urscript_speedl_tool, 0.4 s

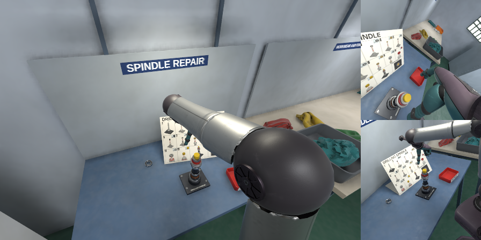R 80 449 472, 0 100 0, 94 0 35, 96, tips 15 -12 123, 24 104 125, 6 106 125, -10 40 66, -21 39 60. Base. Camera 765, 0 58 81, 100 0 0

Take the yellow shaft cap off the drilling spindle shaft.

speedl(in_tool([0.000, -0.001, 0.034, 0.00, 0.00, 0.00]), a=5)
rq_move(93)
set_thumb([0.000, 0.039, 0.002])
set_index([0.000, -0.043, 0.002])
set_middle([0.000, -0.040, 0.000])
set_ring([0.000, 0.000, 0.000])
set_little([0.000, 0.000, 0.000])
set_base([0.000, 0.000, 0.000])
